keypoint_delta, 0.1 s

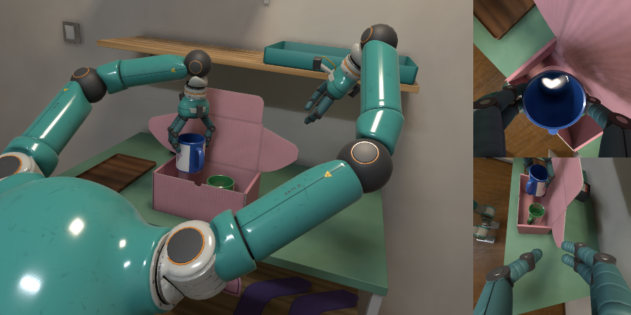R 211 245 919, -38 81 43, 29 -34 89, 29, tips 0 -24 146, 12 22 147, -12 22 147. L -96 397 1024, -4 99 9, 87 -1 50, 73, tips 0 49 145, 12 -42 146, -12 -41 146. Base. Camera 595, 4 38 92, 100 -9 0

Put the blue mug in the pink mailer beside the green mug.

R500500500501498504498502496t500500500i500500500m500500500 L498533503487500492513500506t500466494i500528495m500526496
